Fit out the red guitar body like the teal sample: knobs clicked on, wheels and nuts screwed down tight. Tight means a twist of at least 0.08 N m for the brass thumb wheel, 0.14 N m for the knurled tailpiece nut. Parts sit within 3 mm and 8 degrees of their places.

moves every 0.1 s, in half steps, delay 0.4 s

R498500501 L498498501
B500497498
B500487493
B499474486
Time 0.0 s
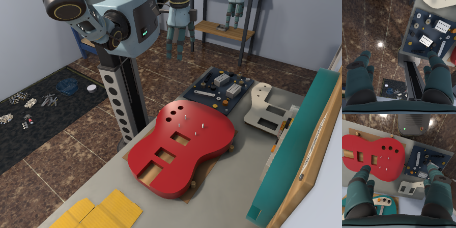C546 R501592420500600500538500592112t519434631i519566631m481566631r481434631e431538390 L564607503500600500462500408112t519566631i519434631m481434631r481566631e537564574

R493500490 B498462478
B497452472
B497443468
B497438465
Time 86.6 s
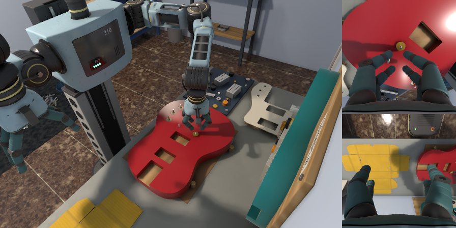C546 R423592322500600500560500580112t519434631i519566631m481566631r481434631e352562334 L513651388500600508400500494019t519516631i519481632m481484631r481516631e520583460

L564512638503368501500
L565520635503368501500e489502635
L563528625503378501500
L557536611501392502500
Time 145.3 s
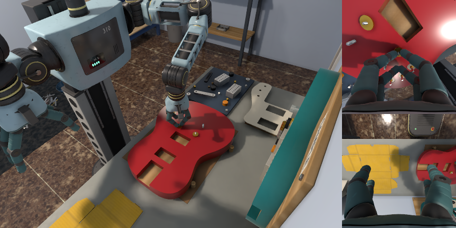C546 R423592322500600500560500580112t519434631i519566631m481566631r481434631e352561334 L495656395499600508401500490004t522509631i519489632m481495631r481505631e520582460

Lt497475485i500535476m500532476r500468476
Lt497486492i500521488m500517489r500483489
Lt496501498i500502497m500497498r500504498
Lt496507500i500494499m500489500r500511500
Li500493500
Lt498507501i500492501
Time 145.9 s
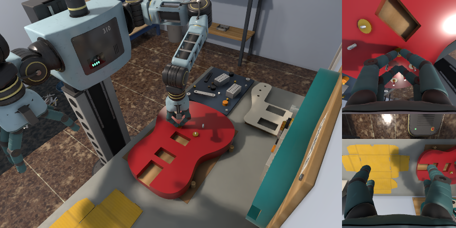C546 R423592322500600500560500580112t519434631i519566631m481566631r481434631e352561334 L495656395499600508400500495004t523509631i519489632m481495631r481505631e520582460

Lt498508502
Lt498508502i500499501m500497501
L500500504t499508502
L502488504t500502501m500496501
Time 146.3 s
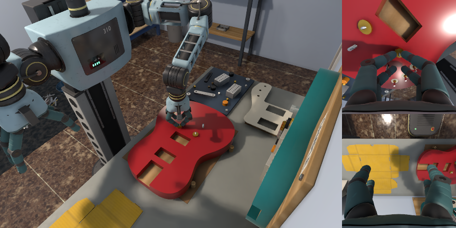C546 R424592322500600500560500580112t519434631i519566631m481566631r481434631e352561334 L496657395499600509400500496011t519512629i519485630m481486630r481515631e520583460

L509474505498498501500t501498500m500495502
L521460509497494499500t501496500i500501500
L551456518497484499500m500496501
L588460529497472499500
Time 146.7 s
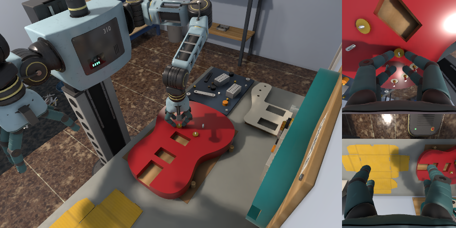C546 R423592322500600500560500580112t519434631i519566631m481566631r481434631e352561334 L496657395500600509400500496021t517520631i519483631m481487630r481516631e520583460

L624470537497460499500m500501500
L647482545496454500500
L656490548495450498500
L661496550495448498500
